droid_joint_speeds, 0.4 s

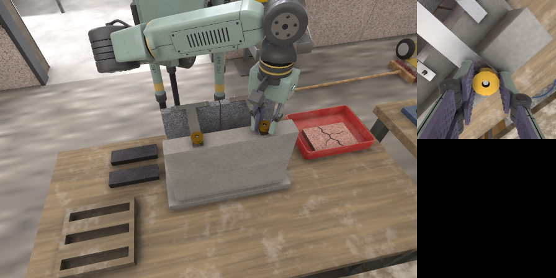R joints 18 117 -73 95 -61 103 115, 603 275 284, 0 0 -100, 52 86 0, 27. Torso joints 598. Base. Camera 1031 191 711, -66 -8 -75, -8 100 -4

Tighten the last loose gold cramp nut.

[0.04, 0.13, -0.10, 0.00, 0.10, -0.11, 1.47, 0.99, 0.000, 0.000, 0.000, 0.000]
